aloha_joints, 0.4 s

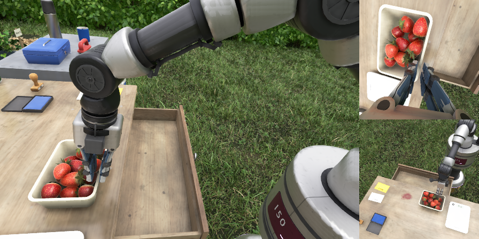R joints 11 49 74 2 48 78, 644 -110 238, 15 0 -99, -99 0 -15, 15. Torso joints 86. Camera 521 200 626, -15 -79 -59, -99 10 11
[0.187, 0.848, 1.294, 0.033, 0.846, 1.365, 0.13, 0.086]

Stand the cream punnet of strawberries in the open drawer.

[0.186, 0.907, 1.283, 0.035, 0.798, 1.363, 0.13, 0.086]
